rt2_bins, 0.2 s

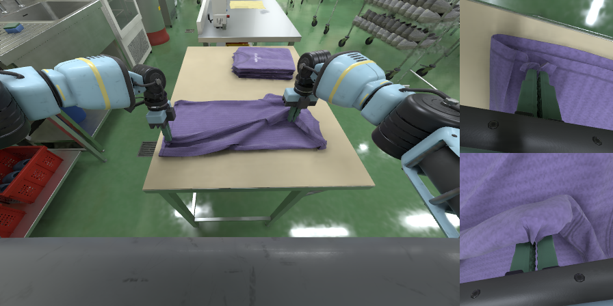R 672 -253 848, -5 1 -100, 4 -100 -1, 5. L 579 232 840, -21 0 -98, 98 3 -21, 2. Base. Head 0 55. Camera 189 0 1291, 57 0 -82, 0 -100 0

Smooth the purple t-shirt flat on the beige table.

0 112 126 150 126 137 128 255 120 129 137 128 126 128 244 128 128 128 128 128
